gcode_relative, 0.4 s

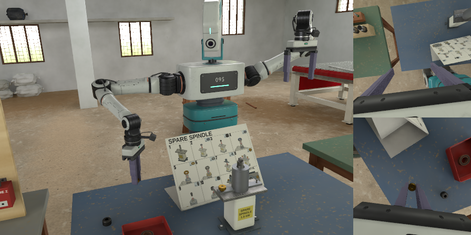R 286 -469 100, 1 0 -100, 82 -57 1, 24. L 341 300 478, 0 0 -100, 0 -100 0, 128. Base. Camera 1348 -641 689, -91 31 -29, 33 94 -4

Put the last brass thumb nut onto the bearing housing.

T1 G91 G1 X60.9 Y44.8 Z78.8 A0.2 B-0.2 C20.9 S0.0
